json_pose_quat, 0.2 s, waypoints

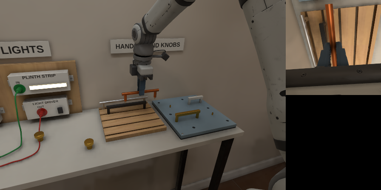R 609 -70 119, 7 -1 -100, -95 31 -7, 11. Camera 96 317 412, 71 -55 -43, -60 -80 3
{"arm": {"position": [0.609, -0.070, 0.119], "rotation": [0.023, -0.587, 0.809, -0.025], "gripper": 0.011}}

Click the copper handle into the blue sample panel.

{"arm": {"position": [0.608, -0.127, 0.119], "rotation": [0.021, -0.586, 0.809, -0.026], "gripper": 0.000}}
